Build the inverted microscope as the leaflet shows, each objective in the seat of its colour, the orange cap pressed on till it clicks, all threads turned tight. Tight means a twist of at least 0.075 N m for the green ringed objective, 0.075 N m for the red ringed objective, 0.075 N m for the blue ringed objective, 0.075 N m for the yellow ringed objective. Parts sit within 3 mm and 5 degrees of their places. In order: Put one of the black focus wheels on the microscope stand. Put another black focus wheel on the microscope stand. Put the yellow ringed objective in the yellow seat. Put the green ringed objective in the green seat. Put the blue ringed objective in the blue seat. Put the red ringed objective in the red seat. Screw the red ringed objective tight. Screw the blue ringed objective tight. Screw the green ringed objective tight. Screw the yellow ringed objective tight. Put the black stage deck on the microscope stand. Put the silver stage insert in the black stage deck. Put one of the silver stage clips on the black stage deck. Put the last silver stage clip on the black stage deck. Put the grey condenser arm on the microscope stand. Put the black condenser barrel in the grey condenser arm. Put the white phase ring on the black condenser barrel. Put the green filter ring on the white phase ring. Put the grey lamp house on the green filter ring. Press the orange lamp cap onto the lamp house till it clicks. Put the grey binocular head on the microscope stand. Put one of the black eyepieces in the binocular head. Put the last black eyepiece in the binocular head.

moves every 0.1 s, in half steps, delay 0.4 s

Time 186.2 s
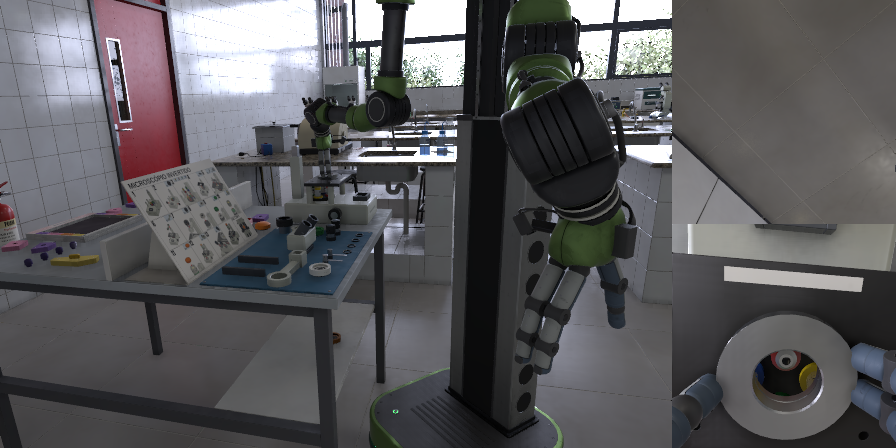C515 R486566673505600497491497400071t500457645i512545647m488545647e535508590 L561563364500600500587500550126t500575645i512426647m488426647e574487434

hold
hold
hold
Rt500508500i500493500m500493500
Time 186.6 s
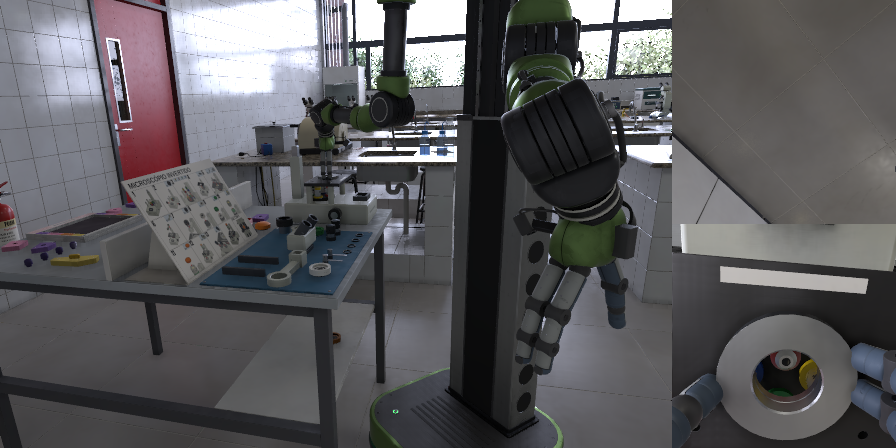C515 R486567673500600498491498400071t500457645i512545647m488545647e536508588 L561563364500600500587500550126t500575645i512426647m488426647e574487434

Rt500499500i500499500m500499500
Rt500498500i500502500m500502500
Rt500498500i500503500m500503500
Rt500497500i500504500m500504500
Rt500493500i500506500m500506500
Rt500494500i500503500m500503500
hold
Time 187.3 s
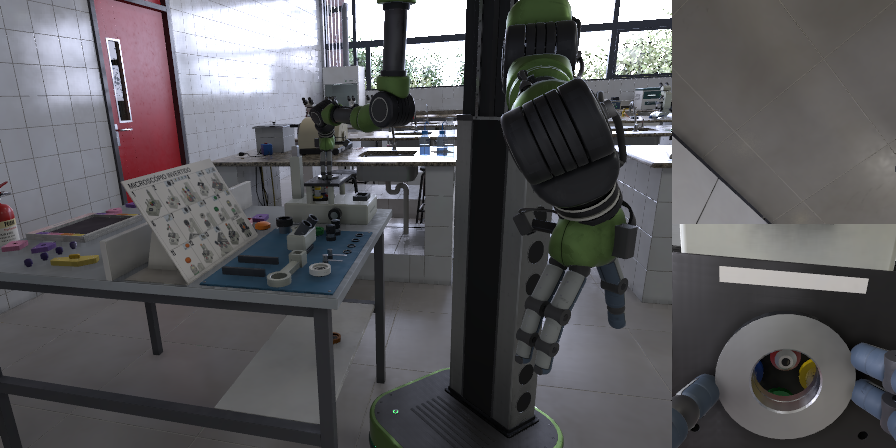C515 R486567673499600498491498400075t500454645i512547647m488547647e536508588 L561563364500600500587500550126t500575645i512426647m488426647e574487434

Rt500499500
hold
R502498501
R502494501
